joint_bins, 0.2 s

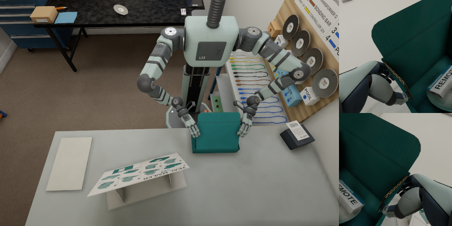R joints 87 25 19 115 -84 45 -105, 493 -71 980, 56 43 -71, 73 16 67, 43, tips 14 12 105, 18 68 106, 4 67 105, -10 68 102. L joints 88 49 22 117 -70 27 -103, 488 162 978, 57 -43 -71, -72 16 -67, 43, tips 13 -12 105, 19 -69 106, 3 -67 105, -11 -68 102. Torso joints 830. Base. Camera 886 -222 1874, -50 0 -86, 0 100 0

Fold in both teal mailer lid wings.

115 133 138 123 129 122 119 138 128 128 128 128 128 127 128 128 128 128 128 128 112 130 140 121 127 122 123 138 128 129 128 127 128 127 128 128 128 128 128 128 128 128 128 128
